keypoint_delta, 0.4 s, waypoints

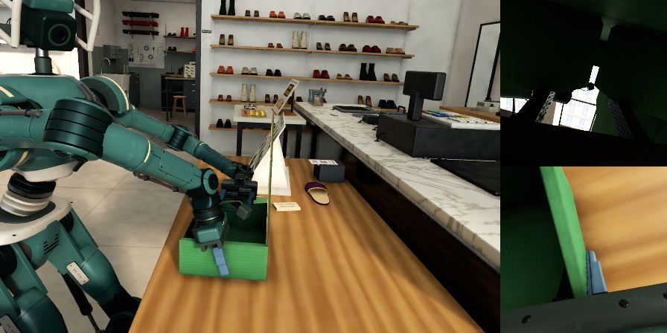R -37 459 792, 28 96 -2, -8 0 -100, 9. L -24 396 1053, -9 8 -99, 100 0 -9, 72. Base. Camera 484, 1 26 96, 100 -5 0

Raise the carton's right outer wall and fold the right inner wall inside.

R502519500496500513494501491 L501511500503503500494503502 B500500500
